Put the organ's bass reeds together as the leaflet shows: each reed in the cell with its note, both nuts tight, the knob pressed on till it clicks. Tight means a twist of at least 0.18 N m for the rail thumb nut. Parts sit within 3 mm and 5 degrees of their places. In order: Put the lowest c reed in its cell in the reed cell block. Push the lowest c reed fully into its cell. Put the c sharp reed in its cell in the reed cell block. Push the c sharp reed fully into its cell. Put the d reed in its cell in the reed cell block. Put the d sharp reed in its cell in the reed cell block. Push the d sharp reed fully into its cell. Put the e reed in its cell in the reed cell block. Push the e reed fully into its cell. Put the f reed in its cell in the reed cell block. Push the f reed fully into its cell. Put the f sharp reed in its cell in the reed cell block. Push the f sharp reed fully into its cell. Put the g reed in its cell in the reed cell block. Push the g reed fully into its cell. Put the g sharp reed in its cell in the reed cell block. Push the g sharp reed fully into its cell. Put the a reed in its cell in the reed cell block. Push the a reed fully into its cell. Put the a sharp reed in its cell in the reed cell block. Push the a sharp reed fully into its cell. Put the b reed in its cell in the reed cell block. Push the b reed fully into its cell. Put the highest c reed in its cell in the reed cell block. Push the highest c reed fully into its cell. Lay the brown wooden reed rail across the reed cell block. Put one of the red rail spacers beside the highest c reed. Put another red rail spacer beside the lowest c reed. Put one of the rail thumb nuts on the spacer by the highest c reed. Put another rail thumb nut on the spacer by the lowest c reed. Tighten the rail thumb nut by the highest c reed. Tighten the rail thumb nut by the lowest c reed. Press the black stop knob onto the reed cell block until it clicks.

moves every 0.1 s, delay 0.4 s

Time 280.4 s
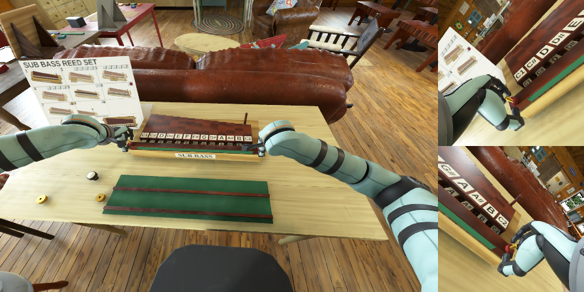C552 R539616335500600500514500599015t514520590i514558591m505537562e603586280 L416616340500600500506500400016t514480591i514440592m505463562e374552259

R503471499t500497500i500503500 L501477499
R516468497501499500500t499492500i499509500 L501473499
R531471495502498500500t498492500 L500474499
R541478494502498500500i499506500 L501483499
R546484494502498500500t500497500
R548487494502497499500 L501498499
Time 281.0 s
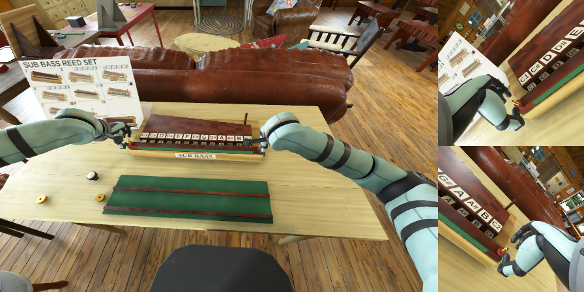C552 R541608335500600501514499599017t514518590i514560591m505537562e604583282 L416610340500600500506500400016t514480591i514441592m505463562e373550258

R548487493503497499500
R548487493503497499500
R547487494503497500500
R540489494502498500500
R532491495502499499500
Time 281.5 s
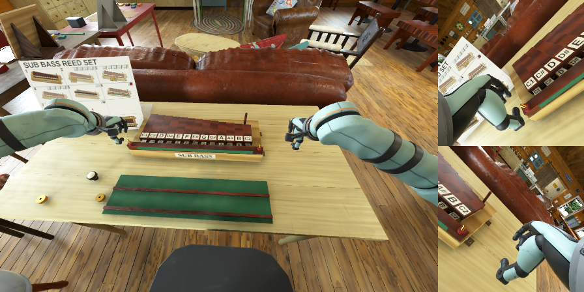C552 R564599332500600505509495599028t513511591i513567591m505537562e621574269 L416605340500600500506500400016t514480591i514441592m505463562e373546257

R518494497
hold
R500499500500500500500
hold
hold
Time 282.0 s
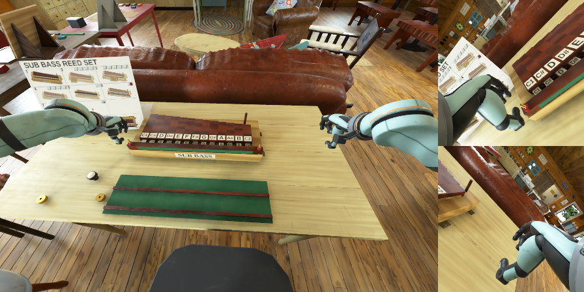C552 R585593330501599510505490599028t513511591i513567591m505537562e634564249 L416605340500600500506500400016t514480591i514441592m505463562e373546258

hold
hold
R500499498 L499499499
hold
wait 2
Lt500500501i500499501m500500501
